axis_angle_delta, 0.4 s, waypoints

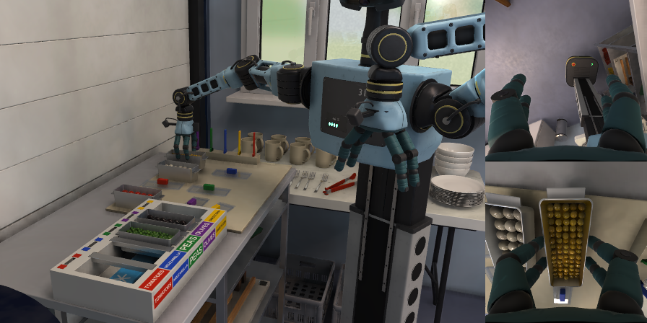R 82 -772 79, 0 0 -100, -82 -57 0, 54, tips 18 -35 131, 19 35 131, -19 35 131, -19 -35 131. L 347 220 338, 0 0 -100, 0 -100 0, 112, tips 19 66 131, 19 -66 131, -19 -66 131, -19 66 131. Base. Camera 1051 656 619, -63 -71 -32, -75 66 1

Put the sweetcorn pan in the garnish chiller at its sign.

right position: 0.1 0.2 2.5; gripper: 3.9; thumb: 0.0 0.9 -0.1; index: 0.0 -1.6 -0.3; middle: 0.0 -1.6 -0.3; ring: 0.0 1.6 -0.3
left position: 0.0 0.0 0.0; rotation: -0.98 0.21 -0.03 0.1
base: 0.0 0.0 0.0
